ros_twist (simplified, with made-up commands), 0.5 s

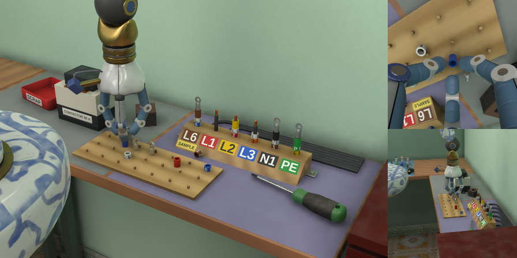R 452 104 758, 0 0 -100, 77 64 0, 18, tips 0 -17 146, 15 9 147, -15 8 146. Base. Camera -151 -544 1243, 69 54 -48, 62 -78 1

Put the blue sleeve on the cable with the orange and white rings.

twist: {linear: {x: -0.001, y: 0.002, z: -0.028}, angular: {x: 0.00, y: 0.00, z: 0.01}}
gripper: {position: 0.019}
thumb: {thumb_x: 0.000, thumb_y: 0.000, thumb_z: 0.000}
index: {index_x: 0.000, index_y: 0.000, index_z: 0.000}
middle: {middle_x: 0.000, middle_y: 0.000, middle_z: 0.000}
cmd_vel: {linear: {x: 0.000, y: 0.000}, angular: {z: 0.000}}
